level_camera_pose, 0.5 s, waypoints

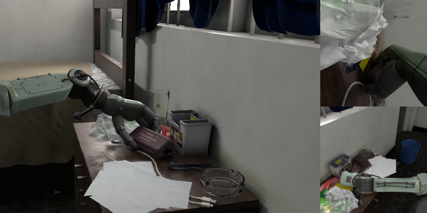R -36 376 1046, 51 70 -50, 75 -8 66, 50, tips 18 23 148, 27 94 150, 5 90 149, -16 88 145. Camera 394, 1 24 97, 100 -4 0
R491594511551570450575492566050t500500500i500500500m500500500r500500500

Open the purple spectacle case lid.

R491593511543575450576500564060t502492500i501503500m500507500r500510500
